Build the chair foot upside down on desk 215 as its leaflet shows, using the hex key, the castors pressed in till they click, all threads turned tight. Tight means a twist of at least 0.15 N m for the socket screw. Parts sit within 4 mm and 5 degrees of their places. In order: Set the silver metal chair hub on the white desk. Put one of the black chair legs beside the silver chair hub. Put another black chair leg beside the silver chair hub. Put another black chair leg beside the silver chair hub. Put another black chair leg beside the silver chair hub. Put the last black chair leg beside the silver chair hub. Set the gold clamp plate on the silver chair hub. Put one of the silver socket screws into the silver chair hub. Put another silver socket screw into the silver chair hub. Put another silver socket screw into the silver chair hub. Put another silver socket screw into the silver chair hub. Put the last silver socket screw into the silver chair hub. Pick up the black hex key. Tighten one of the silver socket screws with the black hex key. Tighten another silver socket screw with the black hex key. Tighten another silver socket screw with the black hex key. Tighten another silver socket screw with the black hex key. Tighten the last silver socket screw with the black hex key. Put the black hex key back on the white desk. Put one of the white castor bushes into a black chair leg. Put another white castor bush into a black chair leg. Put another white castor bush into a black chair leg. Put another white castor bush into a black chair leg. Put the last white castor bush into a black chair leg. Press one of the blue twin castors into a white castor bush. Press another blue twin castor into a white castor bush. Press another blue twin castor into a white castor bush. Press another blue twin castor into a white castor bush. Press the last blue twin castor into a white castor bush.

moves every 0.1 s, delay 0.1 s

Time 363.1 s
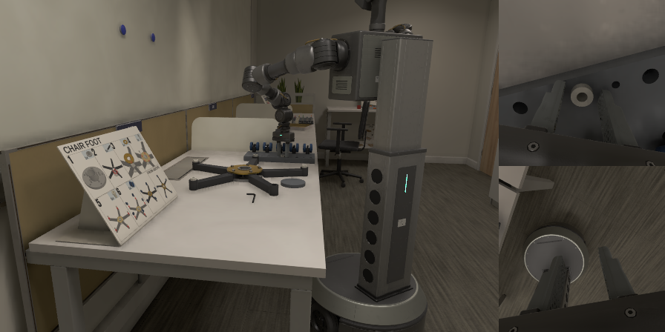C514 R652531770500600500584500553038e711442768 L545604716500600500421500562038e505503684

hold
hold
hold
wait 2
L500485500
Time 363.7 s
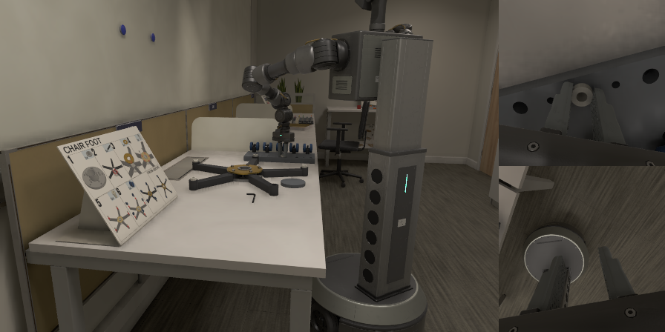C514 R653531770500600500584500553038e711442768 L545604716500600500421500562022e505503683

L499470500
L493461497
L485464490499500499500
L468470478498501498500e473473470
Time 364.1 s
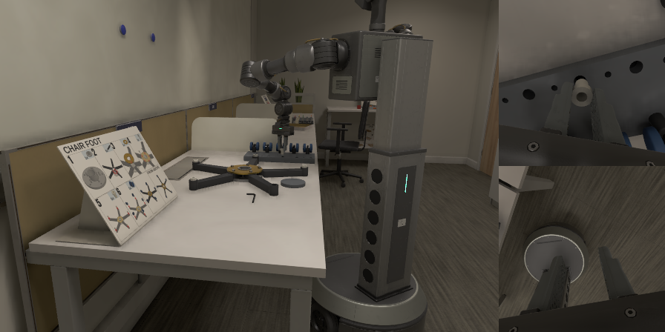C514 R653531770500600500584500553038e711442768 L544593715500600500421500562022e502497683

L452478466498501498500
L442487455497501497500
L442494450497501497500
L445498446497501497500
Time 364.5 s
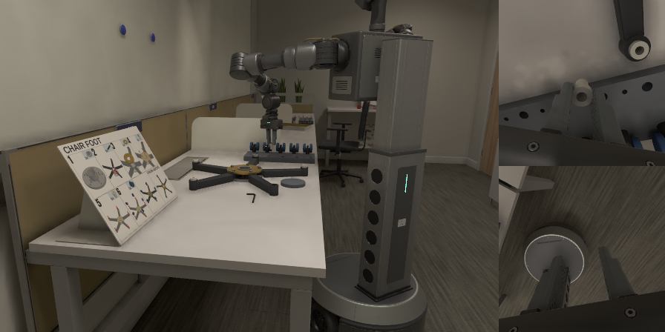C514 R653531770500600500584500553038e711443768 L526585703503600498422504563022e491489667

L449500443497501497500e479491433
L454500438497502497500
L459499435497502497500
L467500431497502497500
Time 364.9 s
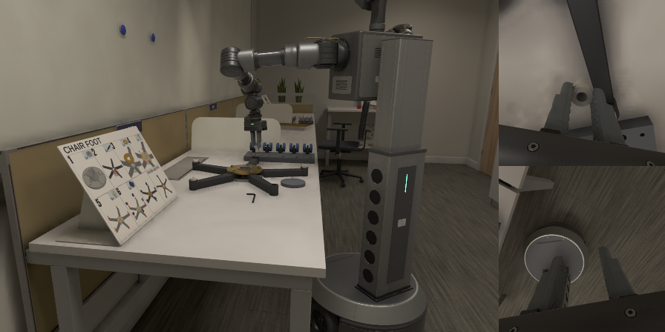C514 R653531770500600500585500553038e711442768 L507585681507600494424509564022e482485641

L473500429496501497500
L481500425496501497500
L489499425497501497500
L498499424497502497500
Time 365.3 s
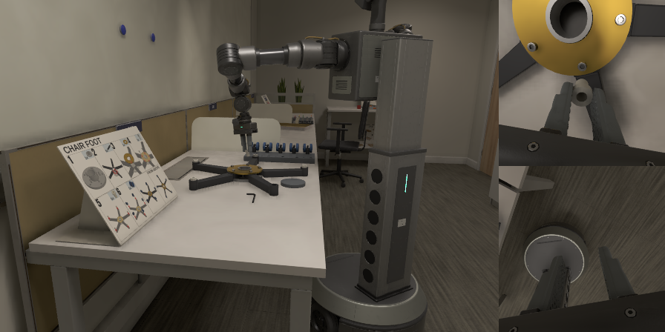C514 R652531770500600500584500553038e711442768 L498585654511599489425515565022e481484614

L504500423497502497500
L511500424497501497500
L516500425497501496500e528495438
L522499427497501496500e532496440
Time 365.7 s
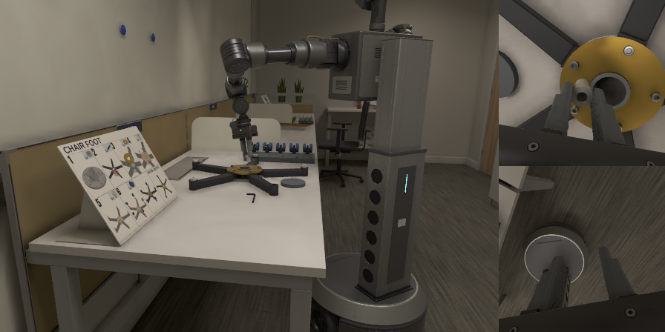C514 R652531770500600500584500553038e711442768 L500585625515598486427520566022e487483588

L527500429497501497500e536496442
L532501429497501497500e539494445
L534501431497501497500e541490450
L535503436e540489456
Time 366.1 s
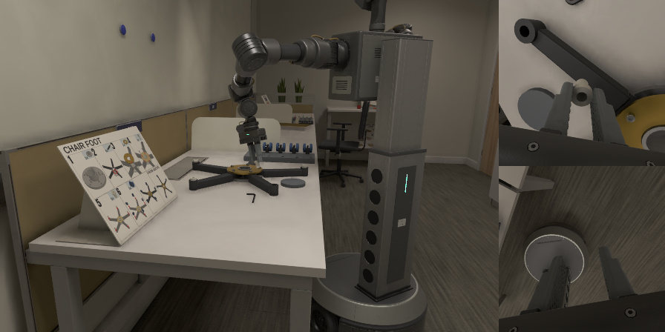C514 R652531770500600500584500553038e711442768 L510585598519597482429526566022e500481566

L533505444498501498500e537489464
L527511457e527497475
L519514471
L509512486499500499500
